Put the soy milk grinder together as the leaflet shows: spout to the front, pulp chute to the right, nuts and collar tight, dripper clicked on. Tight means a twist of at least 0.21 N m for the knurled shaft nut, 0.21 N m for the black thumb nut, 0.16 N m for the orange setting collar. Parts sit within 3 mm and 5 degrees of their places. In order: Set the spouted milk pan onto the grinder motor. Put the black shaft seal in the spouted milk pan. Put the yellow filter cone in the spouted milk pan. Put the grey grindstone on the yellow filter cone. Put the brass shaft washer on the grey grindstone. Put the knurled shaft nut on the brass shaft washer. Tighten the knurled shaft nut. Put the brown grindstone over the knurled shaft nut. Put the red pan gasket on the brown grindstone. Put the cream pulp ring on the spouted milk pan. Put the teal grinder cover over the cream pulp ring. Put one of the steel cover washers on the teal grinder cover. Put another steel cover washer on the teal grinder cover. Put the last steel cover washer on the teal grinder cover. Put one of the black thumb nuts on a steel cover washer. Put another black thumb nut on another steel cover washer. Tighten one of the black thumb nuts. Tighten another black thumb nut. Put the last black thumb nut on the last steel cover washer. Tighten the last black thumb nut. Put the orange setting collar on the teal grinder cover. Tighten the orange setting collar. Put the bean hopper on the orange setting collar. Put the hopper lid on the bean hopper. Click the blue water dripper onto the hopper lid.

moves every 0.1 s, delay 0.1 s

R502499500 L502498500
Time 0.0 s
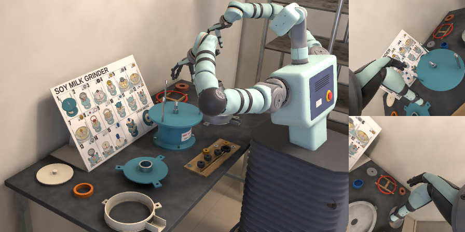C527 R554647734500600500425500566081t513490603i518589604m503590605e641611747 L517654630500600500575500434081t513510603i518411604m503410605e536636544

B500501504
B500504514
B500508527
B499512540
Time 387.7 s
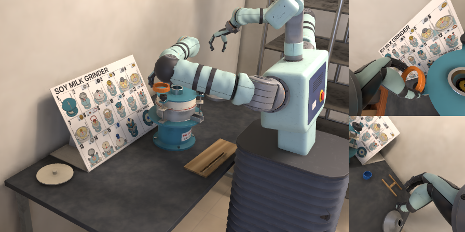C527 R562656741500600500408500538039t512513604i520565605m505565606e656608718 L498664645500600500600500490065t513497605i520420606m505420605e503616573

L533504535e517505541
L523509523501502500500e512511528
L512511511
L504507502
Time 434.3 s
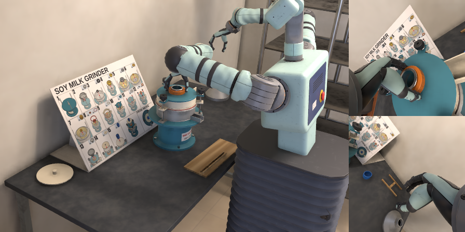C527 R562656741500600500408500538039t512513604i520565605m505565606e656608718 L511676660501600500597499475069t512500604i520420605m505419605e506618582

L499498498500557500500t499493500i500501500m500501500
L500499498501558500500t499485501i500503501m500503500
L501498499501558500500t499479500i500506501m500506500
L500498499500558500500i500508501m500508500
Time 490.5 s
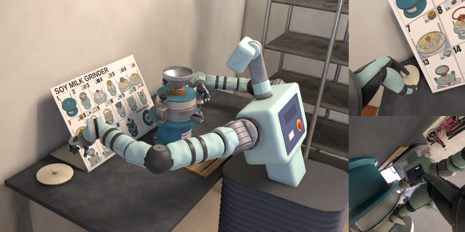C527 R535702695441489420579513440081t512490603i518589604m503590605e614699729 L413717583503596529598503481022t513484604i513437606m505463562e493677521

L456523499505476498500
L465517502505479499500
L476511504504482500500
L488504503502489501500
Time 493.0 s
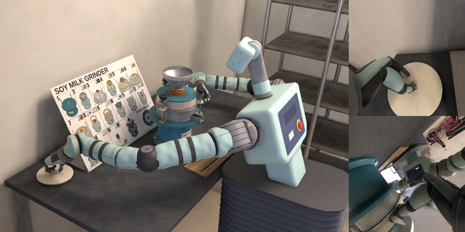C527 R535702695441489420579513440081t512490603i518589604m503590605e614699729 L393734582492593537598500521013t513479605i513443606m505463562e487688538

Lt500496500i501507500
Lt500495500i501507500
Lt500499499i501503499
Lt500492498i501509497m500500499
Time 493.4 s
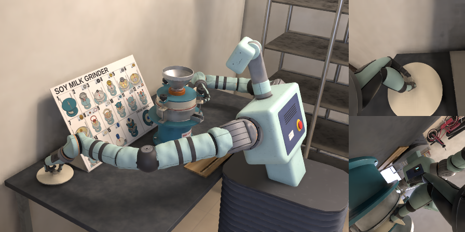C527 R535702695441489420579513440081t512490603i518589604m503590605e614699729 L393734582492593537598500521007t513475605i513448607m505463562e487688538

Lt501485495i502516494m500500497
Lt502480493i503519492
L502498500m500500497
Lt502480493i503519492m500500497
Lt501486496i502513495
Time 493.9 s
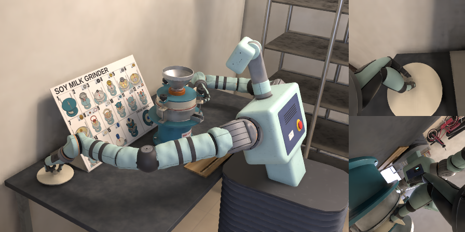C527 R535702695441489420579513440081t512490603i518589604m503590605e614699729 L393734583492593537598500521005t513474604i513451605m505463559e487688538

Lt501491498i499509497m500500497
Lt503493498i494510496
Lt505492498i499510496m500500498
Lm500500498
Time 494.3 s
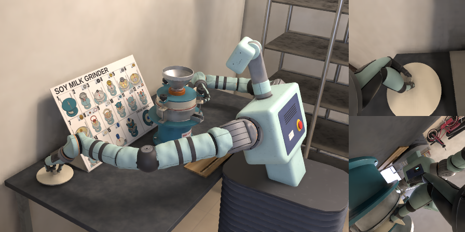C527 R535702695441489420579513440081t512490603i518589604m503590605e614699729 L393734583492593537598500521005t511474604i513450606m505463556e487688538

L501498499i501509497m500500498
hold
hold
L502483499m500499499
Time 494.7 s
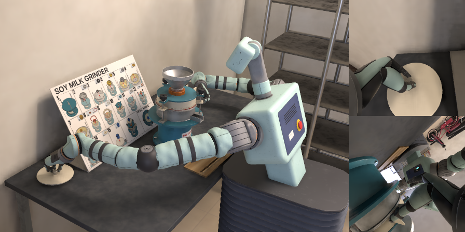C527 R535702695441489420579513440081t512490603i518589604m503590605e614699729 L393734582492593537598500521006t514475604i513450605m505463554e487688538

L503465499
L504451499e498478497
L506443499500501500500
L508440498499502500500t501488497i502511497
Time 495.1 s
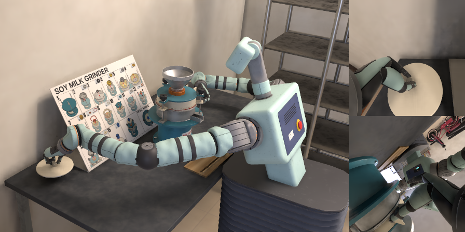C527 R535702695441489420579513440081t512490603i518589604m503590605e614699729 L394719582492593537598500521006t514475604i513450605m505462553e487679535

L511441498t501487496i502512496
L514441498500502499500t501485495i503514495
L517442497500503499500t501484494i503517493
L522443497500503500500t501482493i503518492
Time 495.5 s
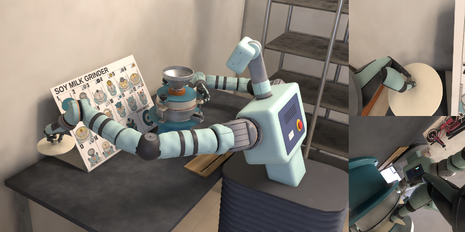C527 R535702695441489420579513440081t512490603i518589604m503590605e614699729 L399694581494593537598500518005t514474604i514450606m505462553e488668531

L526444497500503500500i502519492
L530446498501504500500t502482493
L533449499501505500500
L537453499500505499500t501490496e507481491
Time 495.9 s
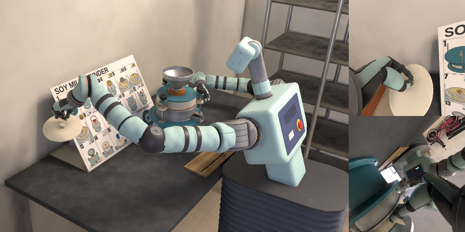C527 R535702695441489420579513440081t512490603i518589604m503590605e614699729 L410670581495593537599501513000t513465601i519460603m505462553e492660526

L539457501500505499500t500507503i495493503m500501509e509480492
L526474501t500503503i495496503e504489497
Li495498502
L501499501500501499500t500498501i498503500m500500503
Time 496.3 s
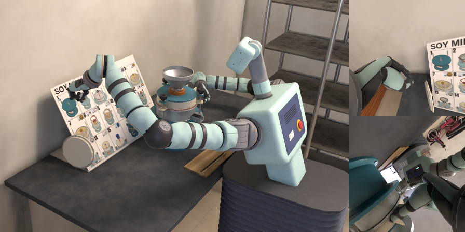C527 R536702695441489420579513440081t512490603i518589604m503590605e614699729 L423656581497593537600501508000t513469604i515455606m505463561e495654523

Lt500496500
L502498499t500496500
Lt500496500
Lt500499500i500498500m500500501
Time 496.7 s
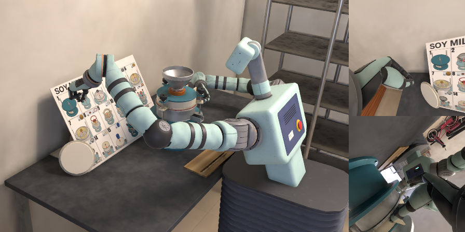C527 R535702695441489420579513440081t512490603i518589604m503590605e614699729 L423656581498593537600500507000t512467605i514457606m505463562e495654523

Lt500511502i499488502m499500512
Lt500524502i501468502m498486531
Lt501531501i501459500m498459540
Lt501533497i503469498m499450529
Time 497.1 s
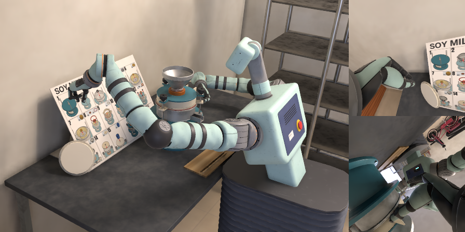C527 R535702695441489420579513440081t512490603i518589604m503590605e614699729 L423656581498593537600500507020t512481607i514438608m504459585e495654523

L501498500t500524496i504485498m500460512
Li503490497m500482501
Lt500507498m500493499
hold
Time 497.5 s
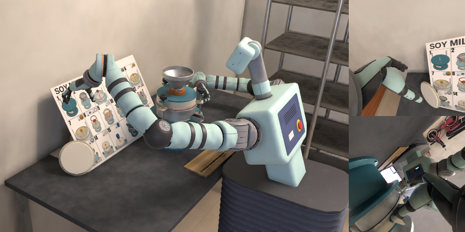C527 R535702695441489420579513440081t512490603i518589604m503590605e614699729 L423656582498593537600500507081t513509604i518414605m503413606e495654523

hold
hold
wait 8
L504503502494505503500t500491501i500508501m500504500
L506508505487512505500t500486501i500514501m500510500
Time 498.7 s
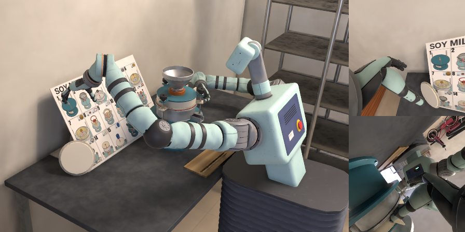C527 R535702695441489420579513440081t512490603i518589604m503590605e614699729 L423657582497593536600500506081t513510603i518411604m503411605e495655523

L509514508482516507500t500485501i500515501m500512500
L512520510479518509500t500487500i500513500m500512500
L513524511478519509500t500487500i500513500m500512500
L514526511478519509500t500488500i500511500m500512500
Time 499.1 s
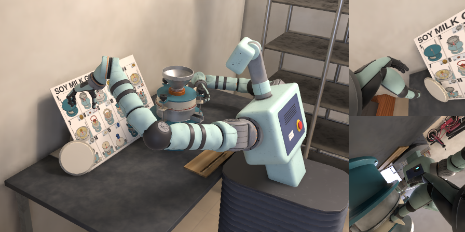C527 R535702695441489420579513440081t512490603i518589604m503590605e614699729 L426665585492599509597510480054t513493604i518429605m503424605e494657523

L515528512478520509500t500494500i500505500m500512500
L515528512478520509500t500496500i500503500m500505500
L515529511478519510500t500501500i500501500m500502500
L515530511478519510500t500496500i500504500
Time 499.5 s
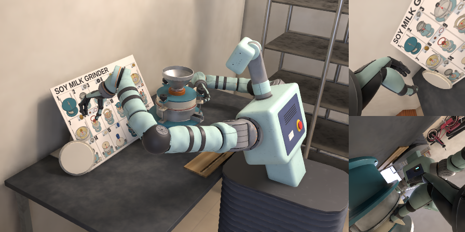C527 R535702695441489420579513440081t512490603i518589604m503590605e614699729 L432678589476595479585510448035t513485604i518437605m503436605e494661522

L515530511478519510500t500499500i500501500m500502500
L515530511479519510500t500495499i500503499
L515531511479519510500t499500500i500499500m500502500
L514531510479519510500t500501500
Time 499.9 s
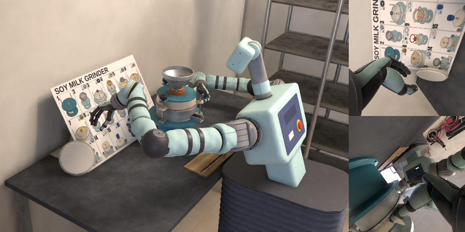C527 R535702695441489420579513440081t512490603i518589604m503590605e614699729 L437691594453579460565500424030t513482604i518440605m503438605e492666523

L514531509479520511500
L513531508479519511500t500501500
L511530507479519511500
L510530506479519511500
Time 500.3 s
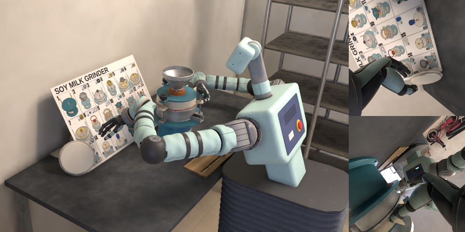C527 R535702695441489420579513440081t512490603i518589604m503590605e614699729 L442705598429554455542480411032t513483604i518439605m503438605e491673524

L507528505480519512500e498513504
L503525503481518511500
L496518499485514509500
L490511496491509506500
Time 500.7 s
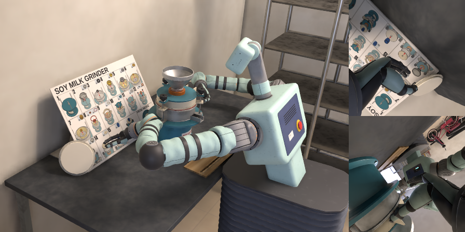C527 R535702695441489420579513440081t512490603i518589604m503590605e614700729 L443717600411529464522458412032t513483604i518439605m503438605e491677524

L486506494496504503500
L484503494
L490501496
L497499498
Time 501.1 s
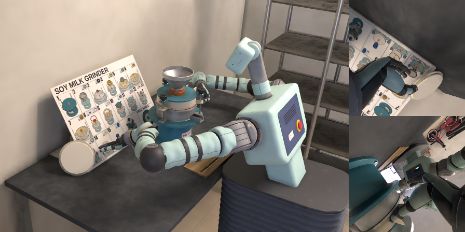C527 R535702695441489420579513440081t512490603i518589604m503590605e614700729 L436720598408523468519454413032t513483604i518439605m503438605e492677523

hold
hold
L493500494501502500500
L484502490502504500500
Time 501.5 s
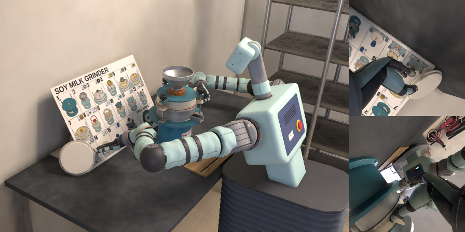C527 R535702695441489420579513440081t512490603i518589604m503590605e614700729 L435720598408523468518454413032t513483604i518439605m503438605e492677522

L483503490
L486502493
L492500497
L498499499
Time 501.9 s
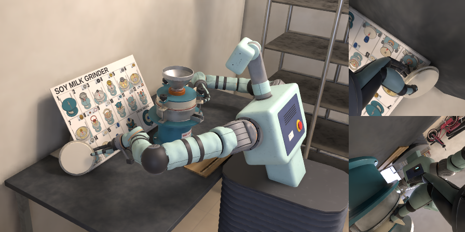C527 R535702695441489420579513440081t512490603i518589604m503590605e614700729 L428721594407523471516455412032t513483604i518439605m503438605e493676520

hold
Lt500498500i500502500m500503500
Lt500495500i500505500m500505500
Lm500505500
Lt500496500i500505500m500505500
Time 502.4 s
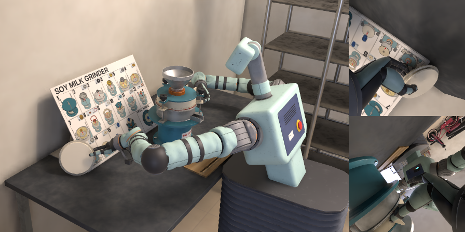C527 R535702695441489420579513440081t512490603i518589604m503590605e614700729 L428721594407523471516455412026t513481604i518442605m503442605e493676520

Lt500496500i500505500m500505500
Lt500496500i500505500m500505500
Lt500496500i500505500m500505500
Lt500496500i500505500m500505500
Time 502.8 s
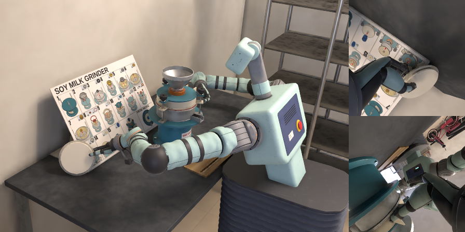C527 R535702695441489420579513440081t512490603i518589604m503590605e614700729 L428721594407523471516455412016t513476604i518448605m503448605e493676520

Lt500496500i500505500m500505500
Lt500496500i500505500m500505500
Lt500501500i500506500m500505500
Lt500493498i500505498m500502499
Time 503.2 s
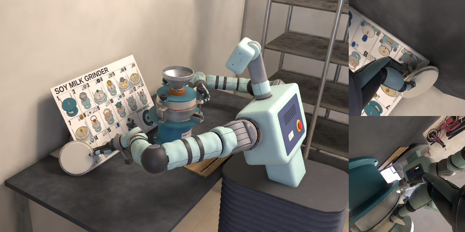C527 R535702695441489420579513440081t512490603i518589604m503590605e614700729 L428721594407523471516455412009t513474605i518452606m503452606e493676520

Lt502478491i499512494m500506496
Lt504465483i498518489m501509494
Lt505465481i498521488m501511494
Li498522488m501512493
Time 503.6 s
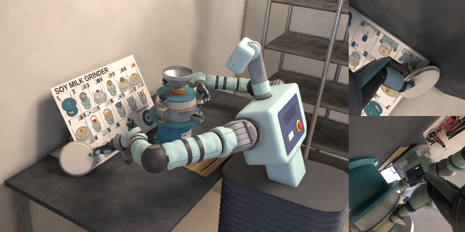C527 R535702695441489420579513440081t512490603i518589604m503590605e614700729 L428721594407523471516455412005t513471604i518454605m504453605e493676520

hold
Lm499513493
hold
hold
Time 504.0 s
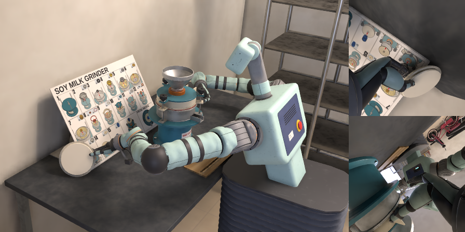C527 R535702695441489420579513440081t512490603i518589604m503590605e614700729 L428721594407524471516455412005t513471604i518454605m504453605e493676520

hold
Ri501500500m501500500
Ri502500500
Rm502500500
